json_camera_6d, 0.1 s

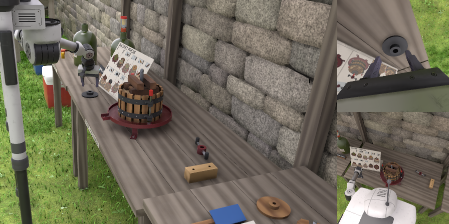R -440 -157 2092, -7 71 70, -100 -5 -5, 67. Base. Camera 794, 7 -92 -40
{"arm": {"position": [-0.440, -0.157, 2.092], "rotation": [0.006, 0.703, -0.711, -0.997, -0.046, -0.054], "gripper": 0.067}, "base": [0.000, 0.000, 0.000]}

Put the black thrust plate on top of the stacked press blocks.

{"arm": {"position": [-0.445, -0.154, 2.098], "rotation": [0.007, 0.708, -0.706, -0.997, -0.045, -0.055], "gripper": 0.067}, "base": [0.000, 0.000, 0.000]}
